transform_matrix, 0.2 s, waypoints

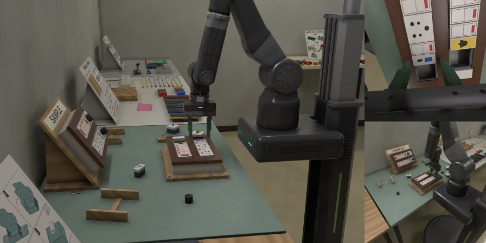R 328 -48 87, 0 0 -100, 100 -5 0, 53. Base. Camera 552 1292 544, -11 -95 -29, -99 12 -1
matrix: 0.050 0.999 -0.003 0.328 0.999 -0.050 -0.001 -0.048 -0.001 -0.003 -1.000 0.087; gripper: 0.053
base: 0.000 0.000 0.000

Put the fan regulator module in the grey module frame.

matrix: 0.407 0.913 -0.003 0.343 0.913 -0.407 -0.001 -0.090 -0.002 -0.002 -1.000 0.097
